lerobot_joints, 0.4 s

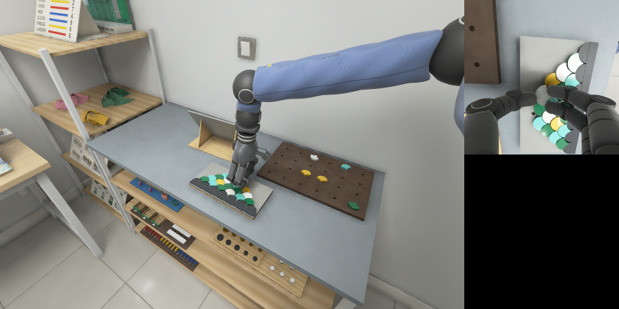R joints 105 16 -111 100 -70 13 20, 724 42 47, -4 2 -100, -89 44 5, 14, tips 0 -20 159, 15 17 161, -15 17 160. Torso joints 603. Camera 143 8 630, 78 10 -62, 13 -99 0
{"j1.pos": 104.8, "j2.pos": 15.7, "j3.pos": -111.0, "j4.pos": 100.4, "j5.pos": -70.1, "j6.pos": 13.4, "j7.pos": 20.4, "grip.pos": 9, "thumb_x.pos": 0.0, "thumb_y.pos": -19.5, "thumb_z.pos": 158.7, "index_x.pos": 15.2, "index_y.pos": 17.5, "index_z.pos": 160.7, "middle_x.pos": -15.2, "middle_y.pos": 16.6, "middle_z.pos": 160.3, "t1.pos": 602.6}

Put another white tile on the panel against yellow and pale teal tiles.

{"j1.pos": 104.8, "j2.pos": 15.8, "j3.pos": -111.4, "j4.pos": 100.9, "j5.pos": -69.7, "j6.pos": 11.8, "j7.pos": 20.4, "grip.pos": 0, "thumb_x.pos": 0.0, "thumb_y.pos": -15.5, "thumb_z.pos": 156.7, "index_x.pos": 15.2, "index_y.pos": 12.6, "index_z.pos": 158.5, "middle_x.pos": -15.2, "middle_y.pos": 12.8, "middle_z.pos": 158.8, "t1.pos": 602.6}
